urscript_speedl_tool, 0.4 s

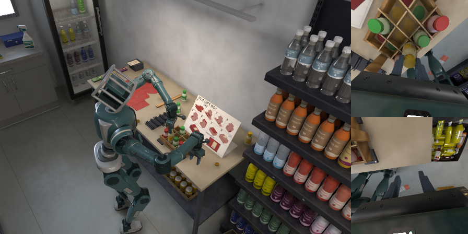R 157 1308 1105, 0 100 0, 70 0 -71, 48. L 6 1322 1392, 0 100 0, -35 0 -94, 29. Base. Camera 2331, 2 65 76, 100 -3 0

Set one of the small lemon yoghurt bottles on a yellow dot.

speedl(in_tool([0.000, 0.000, 0.000, 0.00, 0.00, 0.00]), a=5) # right
rq_move(145) # right
speedl(in_tool([0.001, 0.001, 0.093, 0.00, 0.00, 0.00]), a=5) # left
rq_move(194) # left
set_base([0.000, 0.000, 0.000])
